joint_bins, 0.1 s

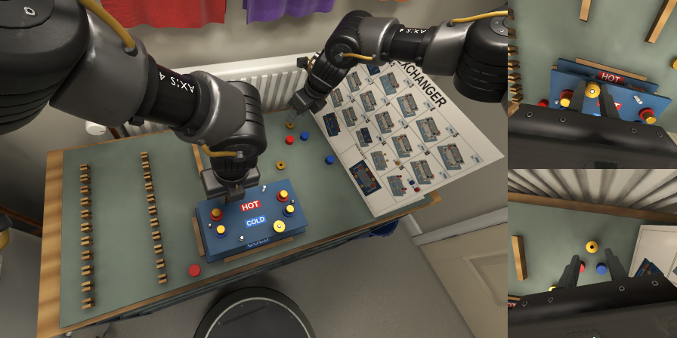R joints 86 22 -117 58 -54 7 111, 674 -276 86, 16 6 -98, 34 -94 0, 46. L joints 100 -10 -133 92 -45 8 -167, 471 0 102, 0 0 -100, 3 -100 0, 25. Torso joints 818. Base. Camera 267 73 638, 42 -25 -87, -32 -94 12

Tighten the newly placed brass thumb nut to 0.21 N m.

128 128 128 128 128 128 128 106 128 128 128 128 128 128 128 84 128 128 128 128
